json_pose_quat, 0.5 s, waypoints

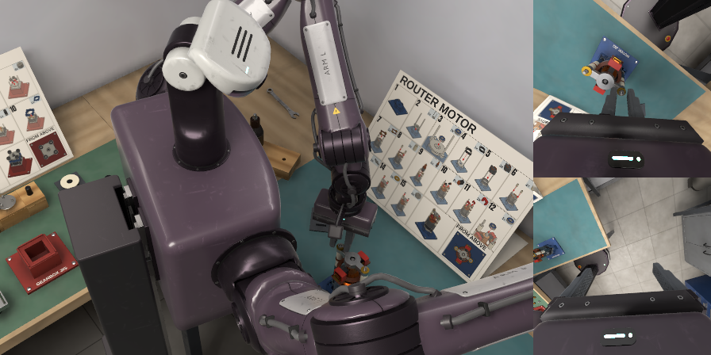R 368 -492 458, 0 0 -100, 0 -100 0, 110. L 324 25 180, 0 0 -100, -70 72 0, 18. Base. Camera -113 -636 1269, 25 61 -75, 92 -39 0
{"right": {"position": [0.368, -0.492, 0.458], "rotation": [0.001, -1.000, 0.000, 0.001], "gripper": 0.110}, "left": {"position": [0.324, 0.025, 0.180], "rotation": [0.001, 0.376, -0.927, 0.001], "gripper": 0.018}, "base": [0.000, 0.000, 0.000]}

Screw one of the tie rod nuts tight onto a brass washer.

{"left": {"rotation": [0.001, 0.822, -0.570, 0.000]}}
